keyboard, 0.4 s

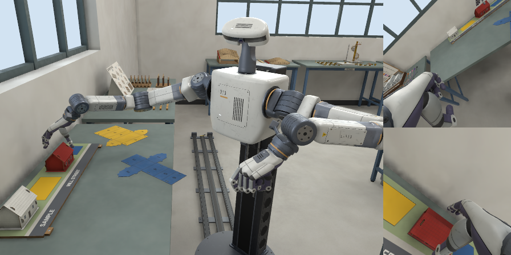R -596 564 1214, -2 100 -1, -100 -2 -8, 96, tips 15 -13 123, 21 105 124, 4 107 125, -13 106 122, -28 104 102. L 173 461 698, 0 100 0, 99 0 15, 25, tips 17 -20 106, 17 -75 107, 6 -44 74, -10 -40 66, -21 -39 60. Base. Camera 673, 1 36 93, 100 -2 0

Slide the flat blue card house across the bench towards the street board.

R> r18
